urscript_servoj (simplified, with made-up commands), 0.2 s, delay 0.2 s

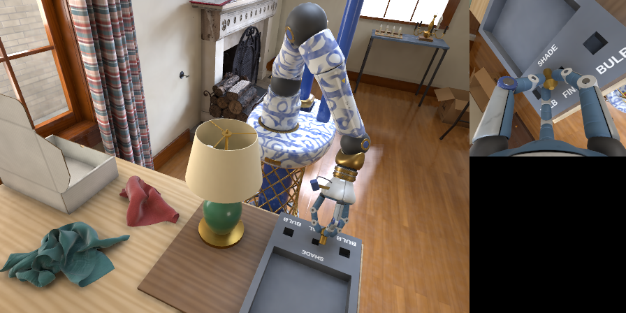R joints -11 43 41 126 -104 48 -59, 448 262 107, 55 -1 -84, -82 -22 -53, 18, tips 0 -13 143, 17 6 146, -18 6 145. Torso joints 553. Base. Camera 1039 202 704, -76 -29 -58, -40 91 7
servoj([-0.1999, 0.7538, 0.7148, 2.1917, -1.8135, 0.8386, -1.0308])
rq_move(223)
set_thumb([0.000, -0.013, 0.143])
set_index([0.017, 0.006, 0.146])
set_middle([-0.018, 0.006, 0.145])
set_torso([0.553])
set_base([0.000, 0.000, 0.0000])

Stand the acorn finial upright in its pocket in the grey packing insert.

servoj([-0.0546, 0.7538, 0.7841, 2.0639, -1.3633, 0.7225, -1.6542])
rq_move(250)
set_thumb([0.000, -0.010, 0.142])
set_index([0.001, 0.002, 0.138])
set_middle([-0.002, 0.002, 0.137])
